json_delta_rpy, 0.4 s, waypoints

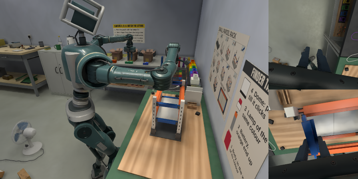R 496 -229 257, 0 0 -100, -59 -80 0, 26. L 508 472 238, 0 0 -100, 64 -77 0, 21. Base. Camera -61 -939 645, 35 82 -45, 91 -41 -3

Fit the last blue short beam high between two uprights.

{"right": {"position": {"x": 3.0, "y": 5.8, "z": -6.0}, "rotation": {"roll": 0.1, "pitch": -0.1, "yaw": -0.1}, "grip": 0.01}, "left": {"position": {"x": -0.6, "y": -0.5, "z": 0.0}}, "base": {"forward": -0.1, "left": 0.0, "turn_left": 0.0}}
